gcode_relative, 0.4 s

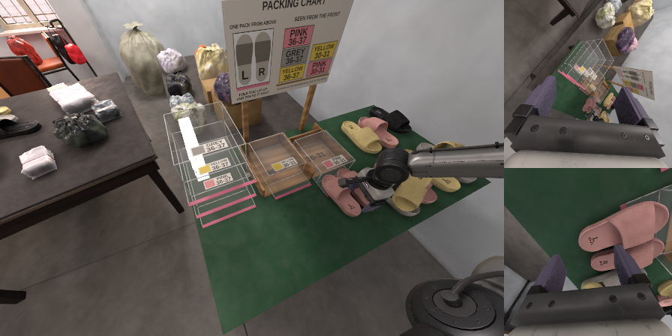R 240 -523 118, 0 0 -100, 92 -40 0, 78. L 505 168 654, 55 -33 -76, 30 -77 56, 94. Base. Head -36 52. Camera 221 -44 660, 50 -36 -79, -59 -81 0

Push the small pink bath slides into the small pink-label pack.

T1 G91 G1 X-2.3 Y-43.3 Z-5.5 A-3.3 B-0.3 C9.3 S77.5
M100 (base) 0.1 0.3 0.0
